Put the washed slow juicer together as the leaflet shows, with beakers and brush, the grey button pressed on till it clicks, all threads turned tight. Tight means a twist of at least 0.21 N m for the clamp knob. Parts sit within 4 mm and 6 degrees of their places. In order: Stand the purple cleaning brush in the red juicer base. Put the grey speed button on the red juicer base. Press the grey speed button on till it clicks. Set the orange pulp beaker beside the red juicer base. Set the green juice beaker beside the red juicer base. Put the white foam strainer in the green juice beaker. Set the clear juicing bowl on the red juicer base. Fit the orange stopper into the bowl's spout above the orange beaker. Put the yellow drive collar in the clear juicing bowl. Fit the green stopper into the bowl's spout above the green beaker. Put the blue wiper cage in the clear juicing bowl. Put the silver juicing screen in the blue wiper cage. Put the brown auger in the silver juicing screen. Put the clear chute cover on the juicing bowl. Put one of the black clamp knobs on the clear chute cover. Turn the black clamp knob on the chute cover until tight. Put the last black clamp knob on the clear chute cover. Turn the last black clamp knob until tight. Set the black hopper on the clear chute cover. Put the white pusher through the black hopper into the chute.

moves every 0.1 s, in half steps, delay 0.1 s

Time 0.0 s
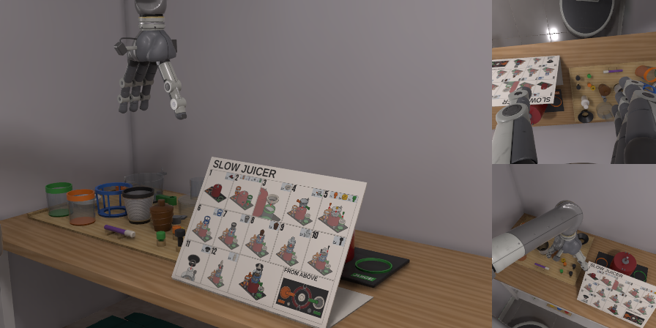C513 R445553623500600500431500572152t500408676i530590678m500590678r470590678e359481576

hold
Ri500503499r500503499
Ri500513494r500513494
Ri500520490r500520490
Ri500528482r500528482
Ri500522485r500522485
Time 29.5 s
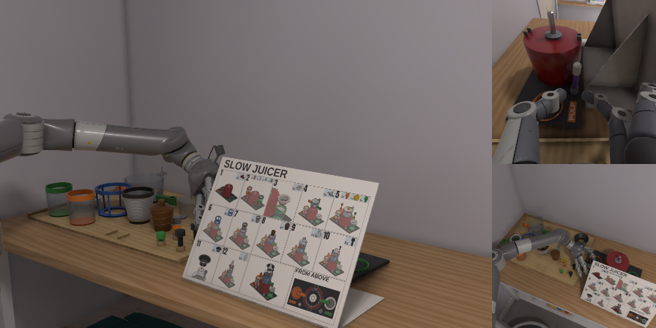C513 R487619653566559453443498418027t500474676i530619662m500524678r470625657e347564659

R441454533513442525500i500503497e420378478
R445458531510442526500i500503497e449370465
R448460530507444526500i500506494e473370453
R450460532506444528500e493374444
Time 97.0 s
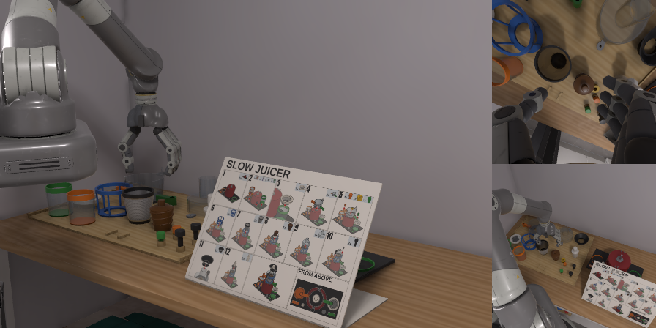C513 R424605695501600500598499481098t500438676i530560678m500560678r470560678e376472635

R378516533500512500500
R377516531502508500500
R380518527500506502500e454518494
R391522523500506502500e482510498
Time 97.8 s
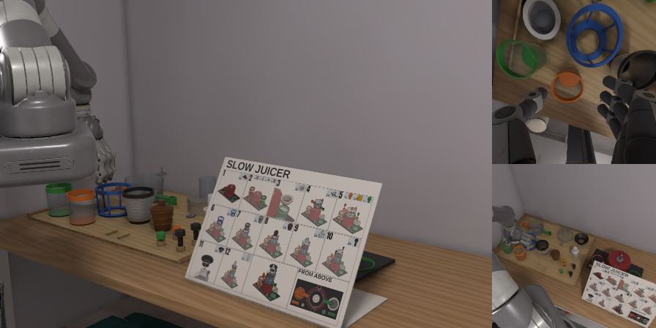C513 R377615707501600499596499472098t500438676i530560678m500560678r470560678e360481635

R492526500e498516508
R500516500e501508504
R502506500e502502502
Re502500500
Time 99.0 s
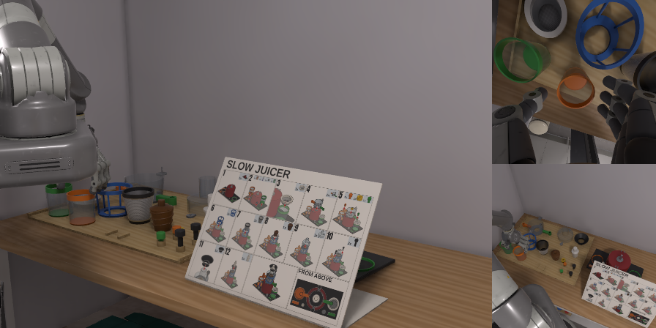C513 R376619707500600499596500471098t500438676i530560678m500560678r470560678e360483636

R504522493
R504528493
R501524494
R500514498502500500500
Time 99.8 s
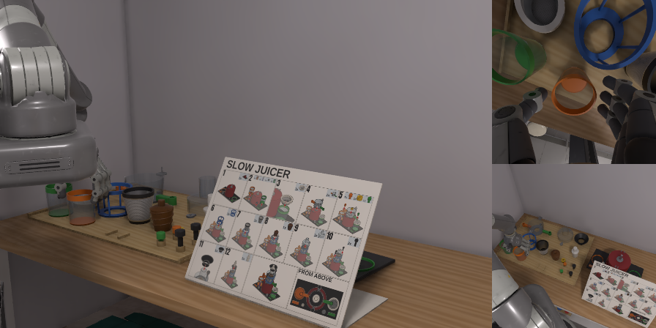C513 R377626705500600500596500472098t500438676i530560678m500560678r470560678e360486638

Rt500508500i500492500m500492500r500492500
Rt500512500i500489500m500489500r500488500
Ri500489500m500488500r500488500
Ri500488500m500488500r500488500
Rt500505500i500488500m500488500r500488500
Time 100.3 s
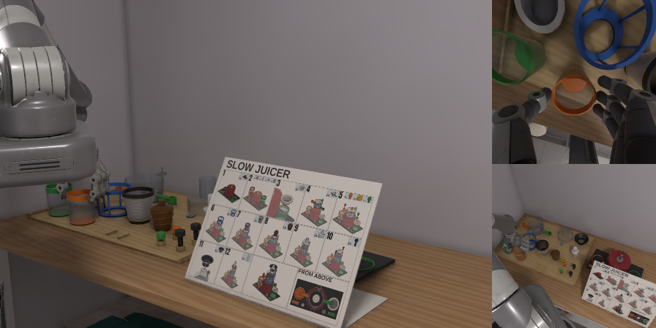C513 R377626705500600500596500472077t500448676i530548678m500549678r470547678e360486638

Rt500498500i500488500m500501500r500488500
Rt500500499i500501500m500500499r500501500
R500500500t500506499i500501499m500497499r500501499
Rt500513498i500499499m500493499r500500499
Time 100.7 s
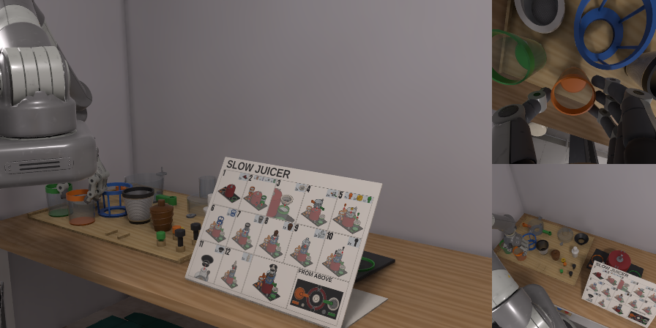C513 R377626705500600500596500472075t500449676i530542678m500548678r470541678e360486638

Rt500516498i500495499m500491499r500495499
Rt500513498m500490499
Rt500515498i500494499m500485498r500492499
Rm500484498
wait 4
R500498500
hold
hold
R500486498
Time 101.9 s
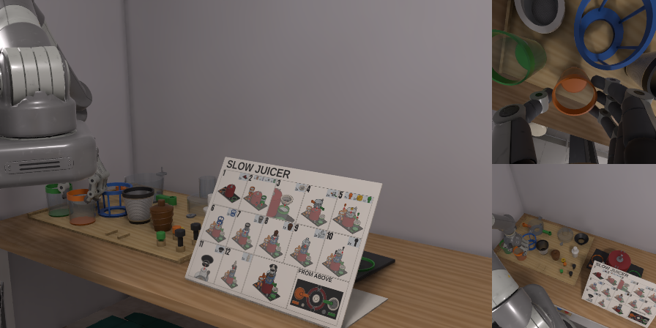C513 R377626705500600500596500472073t500452675i530538677m500548678r470539677e360486638

R502472498
R502448498500498500500
R508430491
R525420477500494500500e533432468
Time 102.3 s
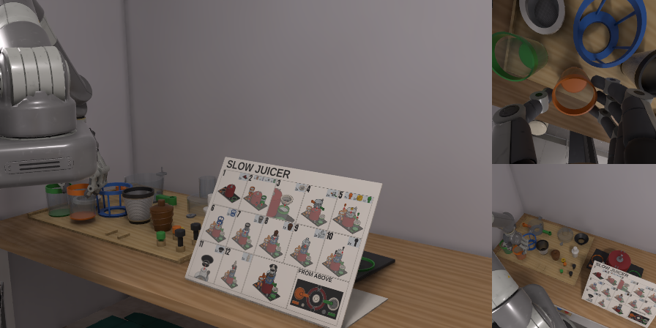C513 R377618705500600500596500473073t500452675i530538677m500548678r470539677e361479634

R550424458498486500500e551422464
R576438441498478500500
R591458430500470500500
R600474427500466500500
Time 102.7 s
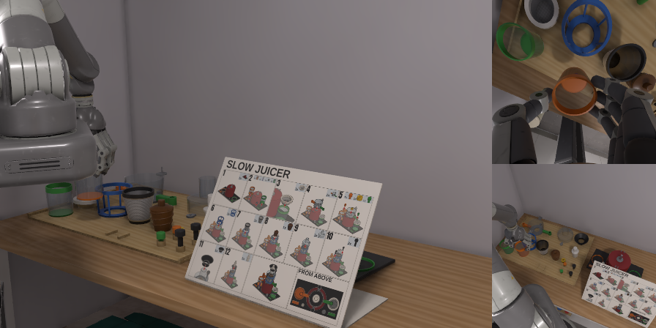C513 R390603695500600501599500485073t500452675i530538677m500548678r470539677e374462625

R607486429498462500500
R613496432498462500500
R614500437498462500500
R615502441498462500500
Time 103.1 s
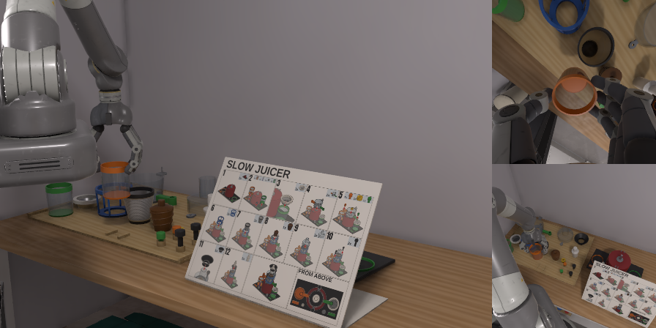C513 R417601678500600501598500518073t500452675i530538677m500548678r470539677e391454621

R616502445498462500500
R619502450500462500500
R622502457500462498500
R623502461500462498500
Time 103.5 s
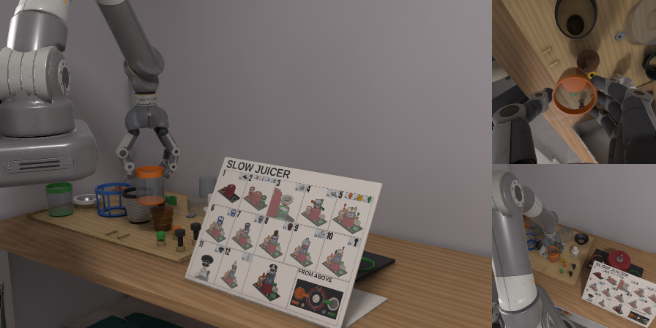C513 R440601668500600501591500542073t500452675i530538677m500548678r470539677e409453618

R624502467500462500500
R627500472500462500500
R628502476500462500500e573522493
R627502482500462498500
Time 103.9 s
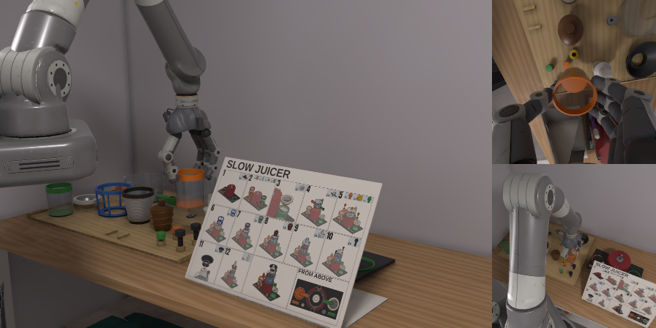C513 R468602661500600501574499567073t500452675i530538677m500548678r470539677e427456615

R625506488500462498500
R626512492500466498500
R624522494500470498500
R609540499500478498500
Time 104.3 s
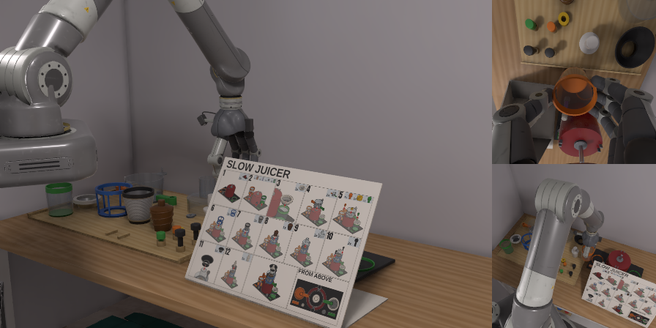C513 R496604658500600501553499585073t500452675i530538677m500548678r470539677e444466614

R584554502500486500500
R551556503
R522550503502498498500
R505538503
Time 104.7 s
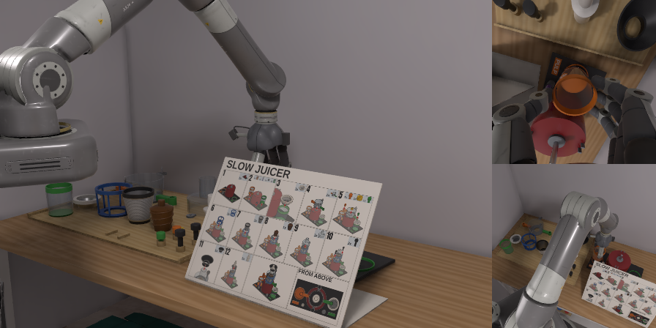C513 R512615659499600500545500589073t500452675i530538677m500548678r470539677e455478616

R500528500
R498516500
R498506500
hold
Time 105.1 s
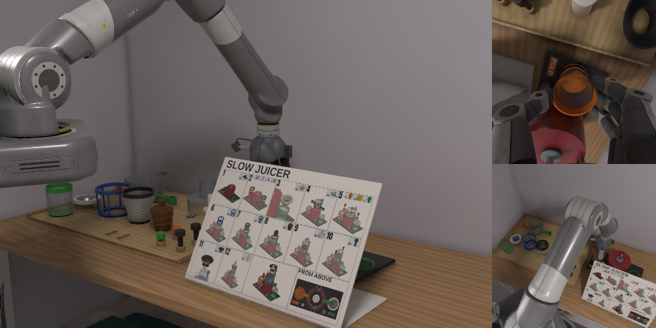C513 R512621659500600501545499589073t500452675i530538677m500548678r470539677e457481617

hold
R500500500500498500500
hold
hold
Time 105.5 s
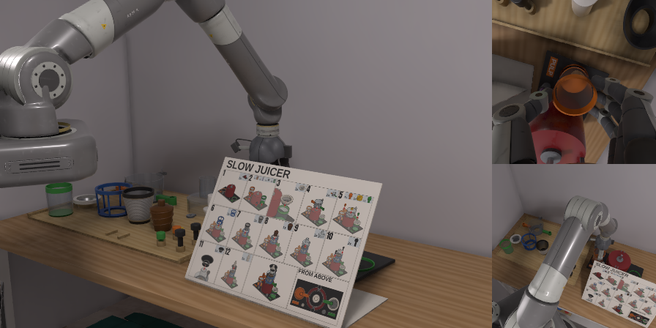C513 R512621659500600501544499590073t500452675i530538677m500548678r470539677e457481617

hold
R500500500
R500504500
R502508500
R502510500
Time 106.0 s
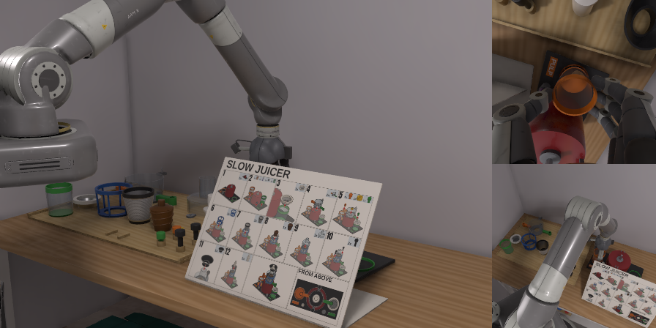C513 R512622659500600501544499590073t500452675i530538677m500548678r470539677e457481617

R500510500
R498510500
R500510500
R500510498
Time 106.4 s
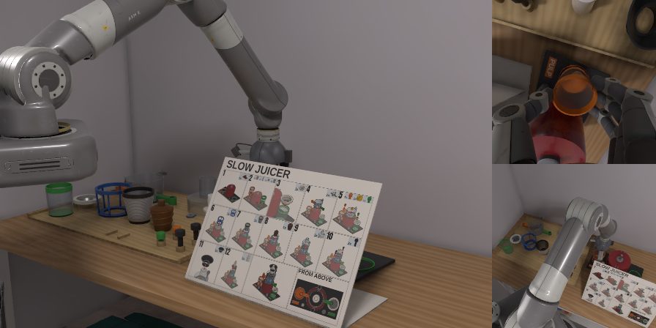C513 R512624659500600501544499590073t500452675i530538677m500548678r470539677e458483618

R500506498
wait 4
R500502500t500507500i500498500m500492500r500496500
Rt500499500i500499500m500499500r500499500
Rt500499500i500502500m500502500r500502500
Rt500498500i500503500m500503500r500503500
Rt500497500i500505500m500504500r500504500
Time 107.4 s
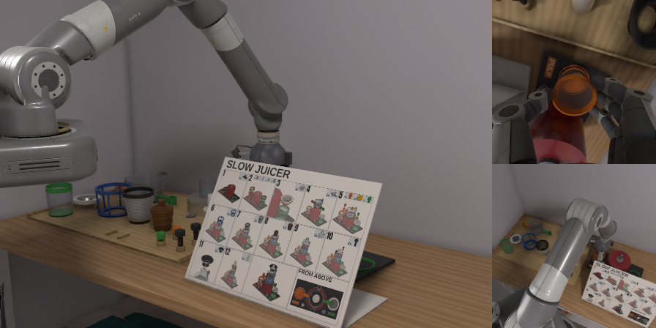C513 R512625659500600501544499590077t500450676i530540677m500550678r470541678e458484618

Rt500492500i500512500m500508500r500512500
Rt500490500i500515500m500509500r500515500
Rt500494500m500504500
Ri500507500
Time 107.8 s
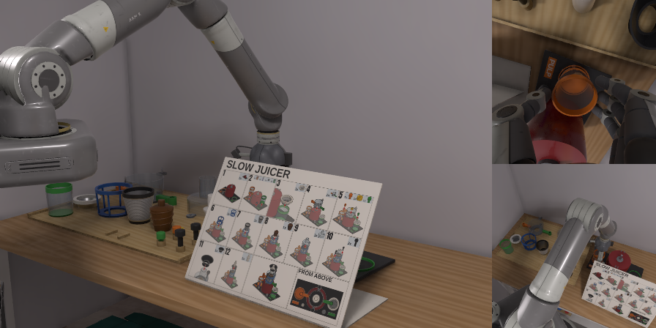C513 R512625659500600501544499590093t500442676i530553678m500558678r470554678e458484618

hold
Rm500499500
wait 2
R500488500t500496500i500505500m500503500r500504500
R500474500
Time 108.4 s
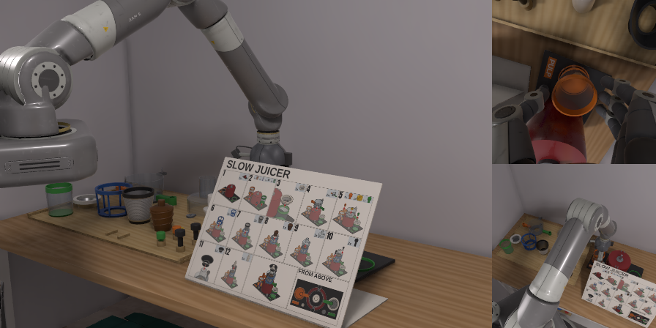C513 R512625659500600501544499590092t500442676i530556678m500557678r470556678e458483618

R498458500t500496500
R493450503
R475452513
R448464522
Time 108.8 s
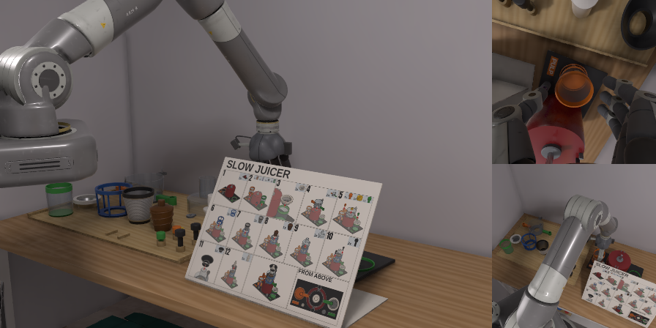C513 R511616659500600501544499590098t500438676i530560678m500560678r470560678e454476616

R421478534
R400488544
R389494548
R387498547e434482531
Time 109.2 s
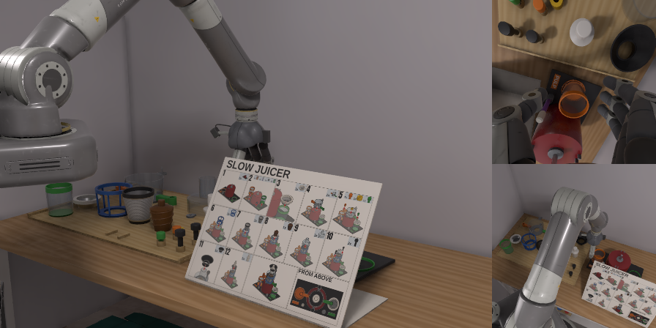C513 R492611668500600501544499590099t500438676i530560678m500560678r470560678e442469620

R387498547
R387498549
R387498551
R387500549
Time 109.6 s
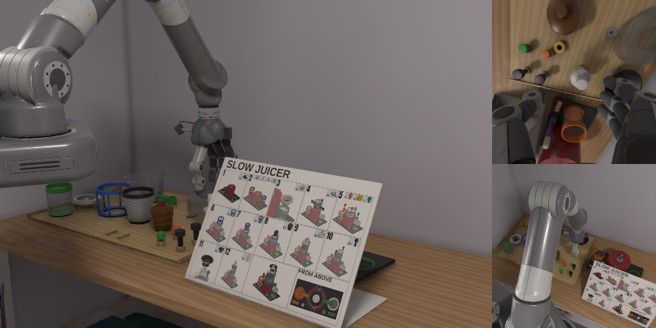C513 R467611678500600501545499590099t500438676i530560678m500560678r470560678e427467626

R387498549
R387498549
R388498547
R387498547
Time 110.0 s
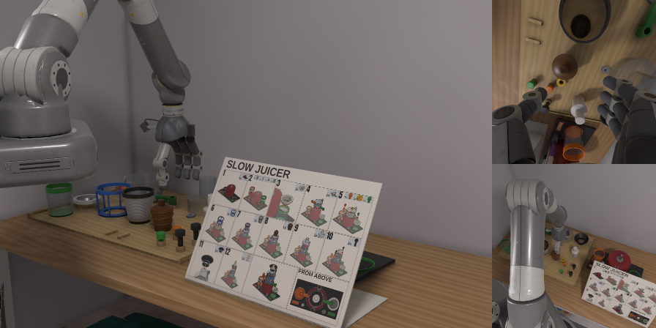C513 R442611689500600501544499590099t500438676i530560678m500560678r470560678e413466631

R387498549498500500500
R387500549
R387500549
R388498547
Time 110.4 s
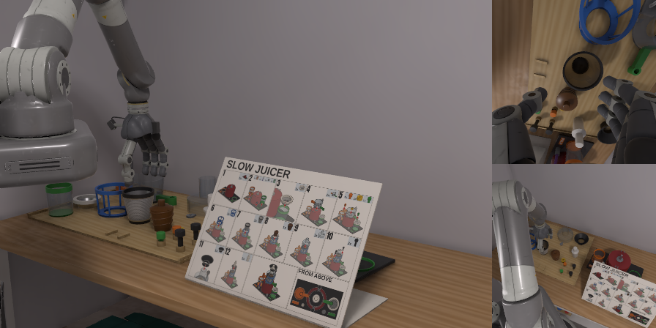C513 R417611700501600500545500590099t500438676i530560678m500560678r470560678e399469635

R387498547e435522515
R387498549e435526515
R385498549e439530516
R387498549e442532514
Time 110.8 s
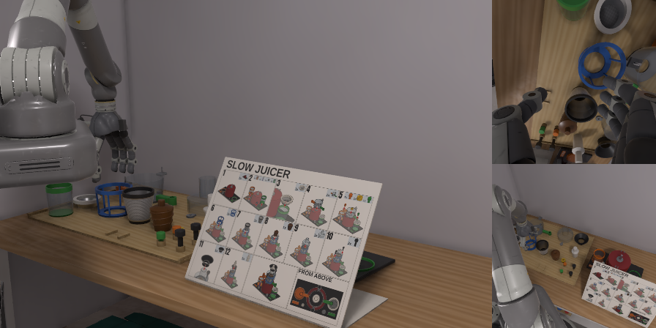C513 R392610711500600500545500589099t500438676i530560678m500560678r470560678e385475639

R389498548e444538514
R389500548e446544515
R399504544e452546514
R412510536e460548516
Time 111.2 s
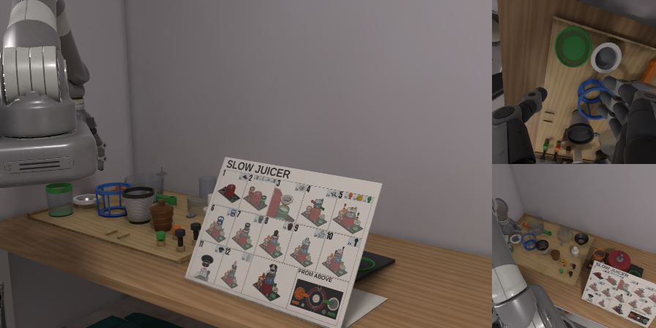C513 R367610722501600500545500589099t500438676i530560678m500560678r470560678e372485642

R437518527e472544514
R459524518e483536511
R482526508e494526511
R493524503e496518507
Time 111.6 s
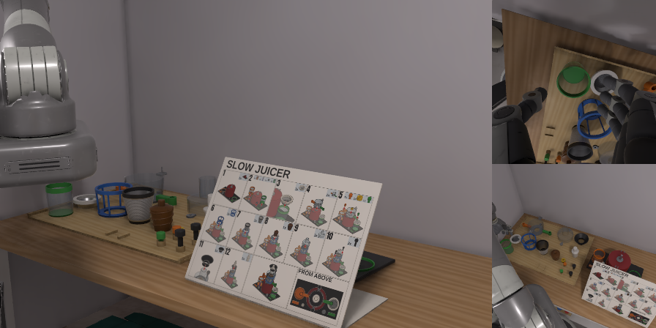C513 R355615727501600500545500590099t500438676i530560678m500560678r470560678e368494645

R500516500e499510506
R500506500e500502502
hold
hold
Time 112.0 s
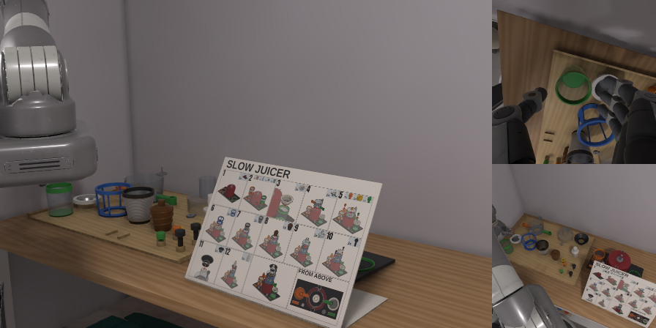C513 R354618727500600500545500590099t500438676i530560678m500560678r470560678e368495645

hold
R500508498
R502518498
R504528499
R502534498
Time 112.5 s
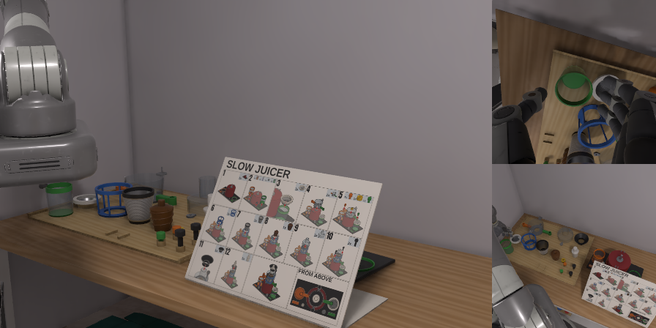C513 R355620727500600500544500590099t500438676i530560678m500560678r470560678e368497646

R500528498
R500518498
hold
hold
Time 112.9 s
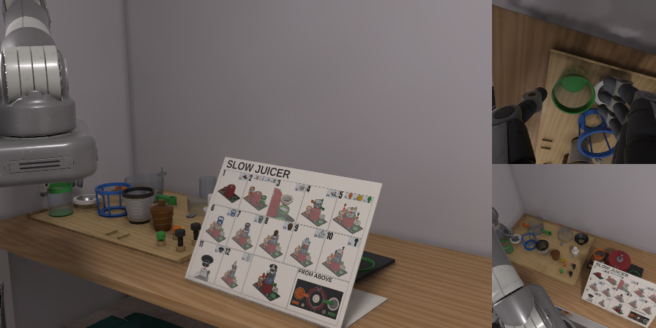C513 R355626727500600500544500590099t500438676i530560678m500560678r470560678e368500647

hold
R500500500t500511500i500491500m500492500r500491500
Rt500514500i500487500m500488500r500487500
Ri500487500m500488500r500487500
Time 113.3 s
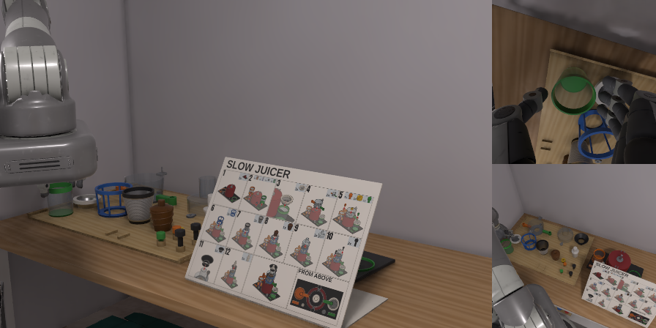C513 R355626727500600500544500590086t500445676i530554678m500554678r470553678e368500647

Ri500487500m500488500r500487500
Rt500498500i500488500m500488500r500488500
Ri500488500m500501500r500488500
Rt500503500i500501500m500500499r500501500
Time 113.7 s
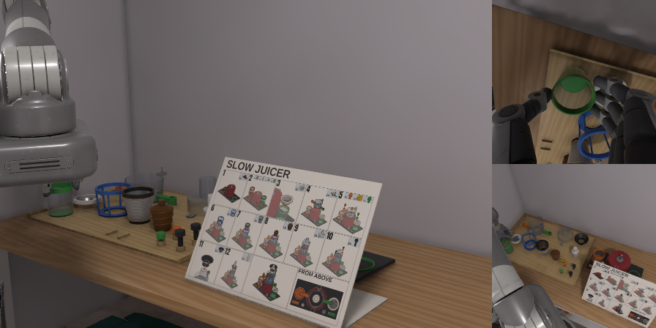C513 R355626727500600500544500590076t500447676i530539678m500546678r470539678e368500647

Rt500512499i500501500m500499499r500502500
Rt500517498i500500499m500493499r500500499
Rt500515498i500497499m500491499r500496499
Rt500515498i500494499m500485499r500492499
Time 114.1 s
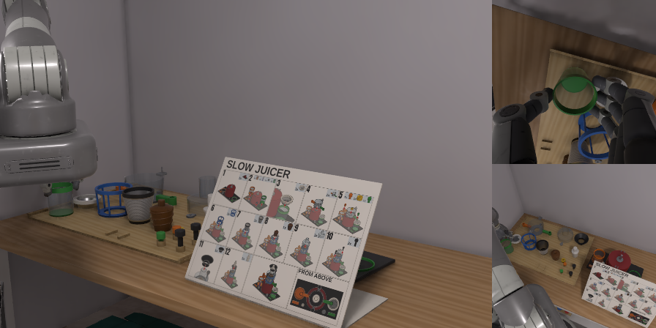C513 R355626727500600500544500590073t500452675i530539677m500549678r470539677e368500647

Ri500494499
hold
Rt500515498
hold
R500492500
R500480500
R500458500
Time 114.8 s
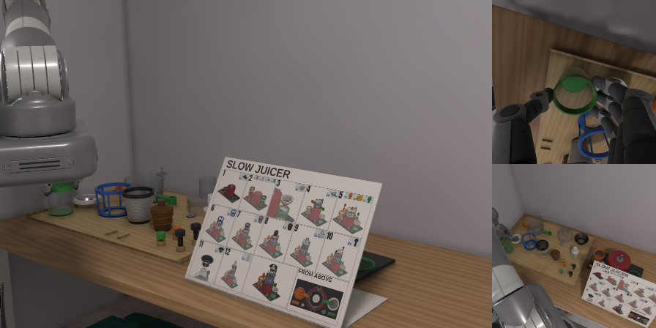C513 R355624727500600500545500590073t500452675i530539677m500549678r470539678e368498647

R502432498
R507404495
R514384491
R521376488
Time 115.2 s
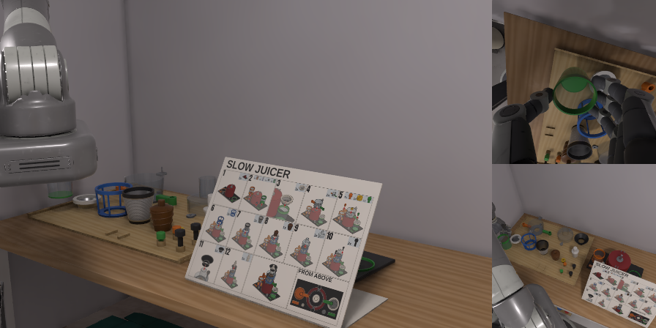C513 R356605726500600501544499590073t500452675i530539677m500549678r470539678e369485642

R530374482
R542378476
R553384471
R565390463e527432449
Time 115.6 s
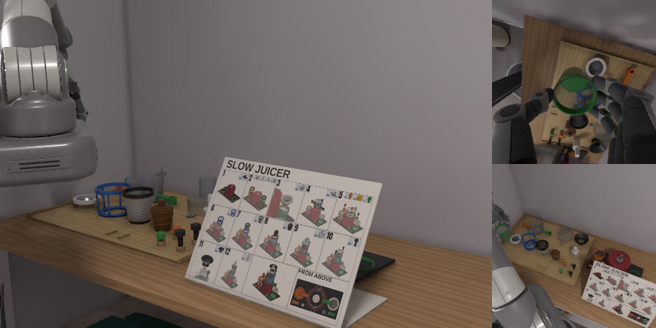C513 R365578722500600501544499590073t500452675i530539677m500549678r470539678e375468631

R574398459
R581408454
R589418450
R598428445
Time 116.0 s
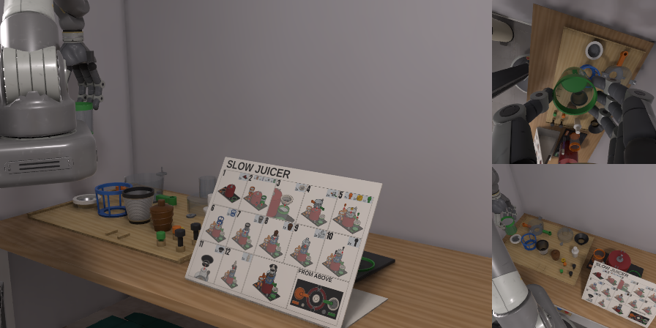C513 R382558712500600501544499590073t500452675i530539677m500549678r470539678e383454618

R602436442
R605446439
R609454440
R612460438
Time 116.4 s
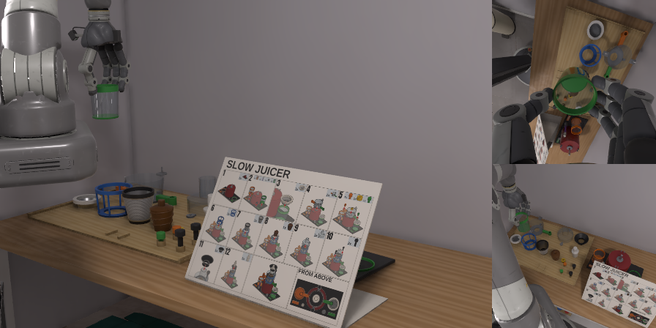C513 R405545699500600501544499590073t500452675i530539677m500549678r470539678e392444606

R612466436
R612472436
R614478437
R614482437
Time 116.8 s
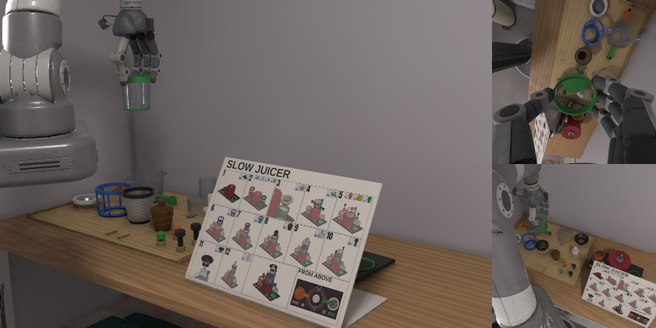C513 R430539685500600501544499590073t500452675i530539677m500549678r470539678e399440596

R614488437
R614490437e518494483
R612494436
R612496436
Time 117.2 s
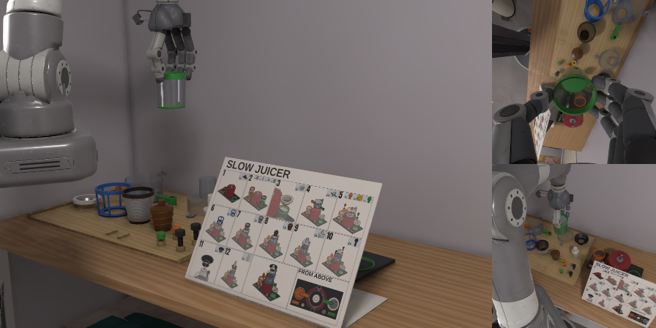C513 R455537671500600501544500590073t500452675i530539677m500549678r470539678e404438591

R614498435
R614502435
R612506436
R612512436
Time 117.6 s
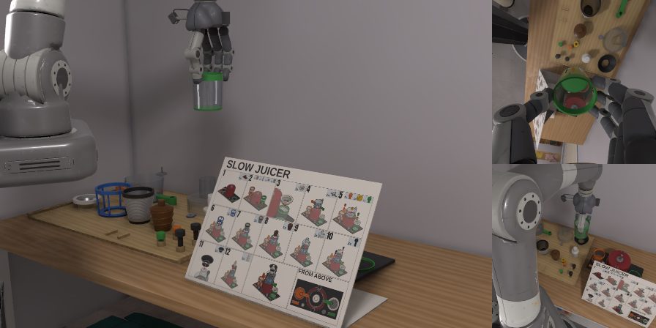C513 R480538656500600500544500590073t500452675i530539677m500549678r470539678e412439592

R612514438
R612518436
R612524436
R610530438e558530525
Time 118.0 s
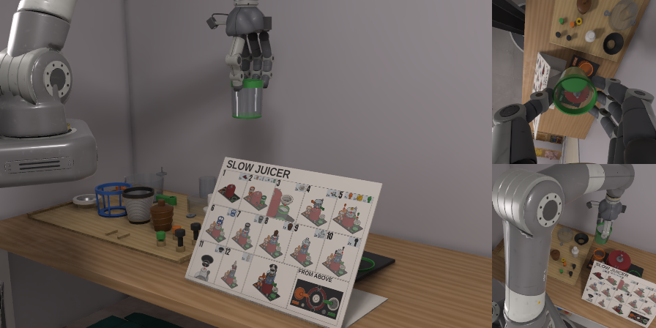C513 R505542643499600500544500590073t500452675i530539677m500549678r470539678e423444596

R609536440e564536524
R607544441e572540518
R603552440e575544512
R599560441e578548511
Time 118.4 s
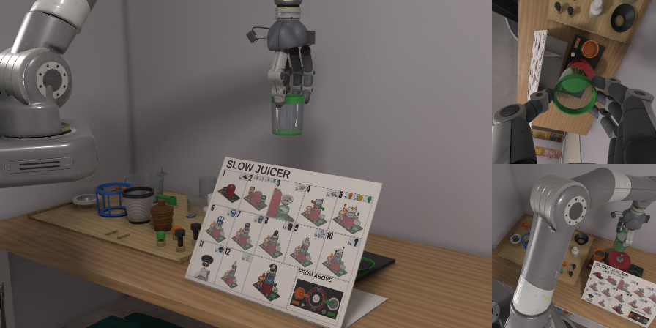C513 R529552629499600500544500590073t500452675i530539677m500549678r470539678e439453600

R593570446502500498500e578554507
R588580451
R581590456
R570600462
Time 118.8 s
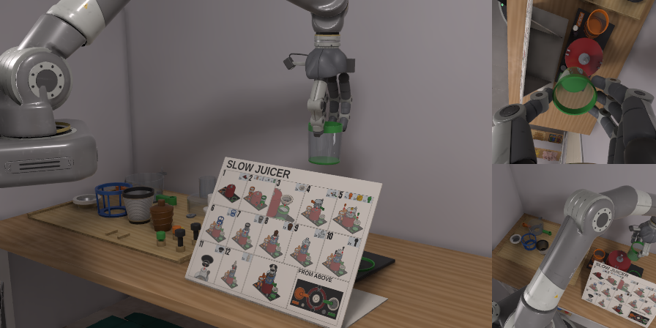C513 R548569618499600501544500590073t500452675i530539677m500549678r470539678e457467601

R561608466
R549616474
R537622479
R527620487
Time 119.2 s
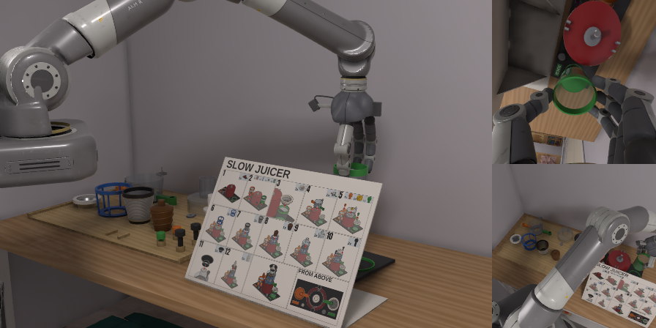C513 R560594611499600501544500590073t500452675i530539677m500549678r470539678e472483599

R518612494e533568507
R509594498
R502572500
R500550502
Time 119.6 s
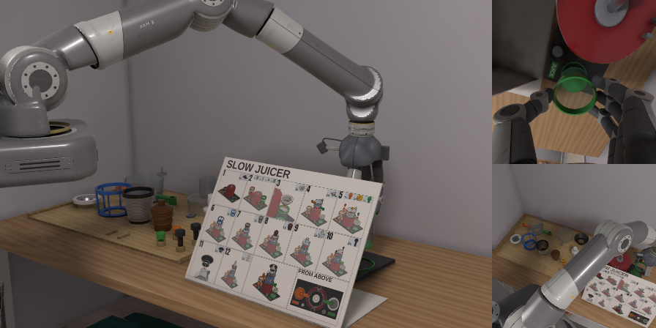C513 R563616610499600501544500590073t500452675i530539677m500549678r470539678e478497600

R500536502
R500524502
hold
R500502502
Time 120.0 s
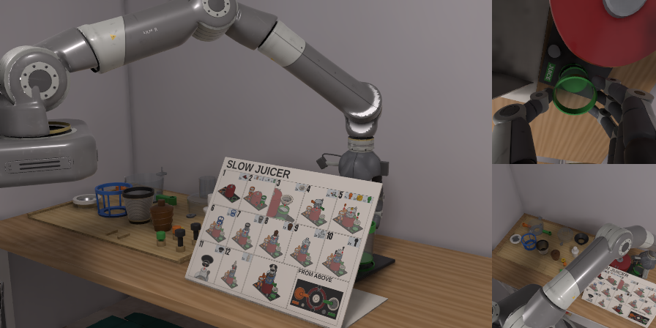C513 R563621610500600501544499590073t500452675i530539677m500549678r470539678e479500600

hold
hold
R500498500
hold
hold
